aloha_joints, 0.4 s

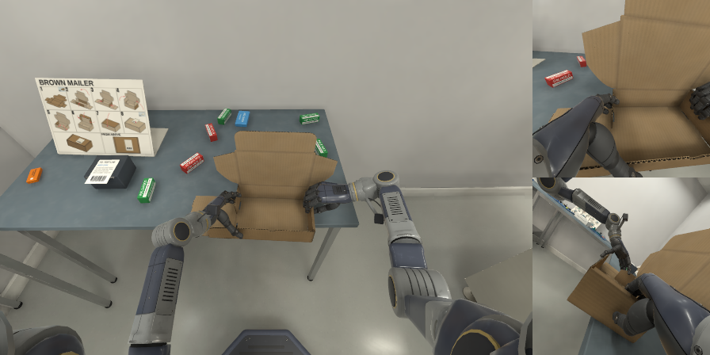R joints 28 37 -24 46 81 -95 -103, 506 -145 50, 1 51 -86, 1 86 51, 8, tips 15 34 123, 20 57 123, 4 56 123, -12 57 121, -28 64 109. L joints 6 -3 -5 98 34 -53 11, 480 85 61, 10 -66 -74, -99 -15 0, 96, tips 15 23 117, 26 -118 117, 2 -121 117, -12 -113 118, -28 -110 98. Torso joints 634. Base. Head 0 50. Camera 110 0 691, 64 0 -77, 0 -100 0
[0.107, -0.044, -0.081, 1.717, 0.602, -0.923, 0.199, 1.00, 0.015, 0.023, 0.117, 0.026, -0.118, 0.117, 0.002, -0.121, 0.117, -0.012, -0.113, 0.118, -0.028, -0.110, 0.098, 0.496, 0.639, -0.420, 0.800, 1.407, -1.666, -1.803, 0.08, 0.015, 0.034, 0.123, 0.020, 0.057, 0.123, 0.004, 0.056, 0.123, -0.012, 0.057, 0.121, -0.028, 0.064, 0.109, 0.634, 0.000, 0.000, 0.000, 0.001, 0.872]

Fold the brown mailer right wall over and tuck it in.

[0.107, -0.039, -0.081, 1.707, 0.602, -0.936, 0.205, 0.99, 0.015, 0.023, 0.117, 0.021, -0.116, 0.118, 0.004, -0.117, 0.118, -0.012, -0.113, 0.118, -0.028, -0.111, 0.098, 0.498, 0.625, -0.415, 0.792, 1.412, -1.659, -1.818, 0.00, 0.019, 0.064, 0.109, 0.020, 0.046, 0.119, 0.005, 0.052, 0.122, -0.012, 0.055, 0.120, -0.027, 0.059, 0.108, 0.634, 0.000, 0.000, 0.000, 0.001, 0.872]
